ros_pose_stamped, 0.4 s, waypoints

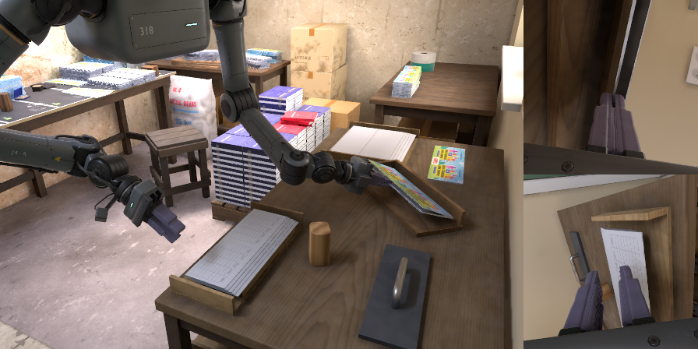R 232 -182 121, 83 13 -54, -54 -8 -84, 22. L 482 400 74, 62 71 -32, 21 24 95, 1. Base. Camera 855 -675 619, -55 72 -43, 80 60 -3
right_pose: {position: {x: 0.2315, y: -0.1816, z: 0.1205}, orientation: {x: -0.667, y: 0.572, z: -0.311, w: 0.363}}
right_gripper: {position: 0.0220}
left_pose: {position: {x: 0.4822, y: 0.3998, z: 0.0740}, orientation: {x: 0.286, y: 0.761, z: 0.545, w: 0.204}}
left_gripper: {position: 0.0015}
base: {forward: 0.0000, left: 0.0000, turn_left: 0.000}

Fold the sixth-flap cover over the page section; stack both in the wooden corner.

right_pose: {position: {x: 0.2317, y: -0.1816, z: 0.1206}, orientation: {x: -0.667, y: 0.572, z: -0.311, w: 0.363}}
left_pose: {position: {x: 0.4836, y: 0.4098, z: 0.0576}, orientation: {x: 0.288, y: 0.763, z: 0.543, w: 0.202}}
left_gripper: {position: 0.0135}
base: {forward: 0.0000, left: 0.0001, turn_left: 0.000}
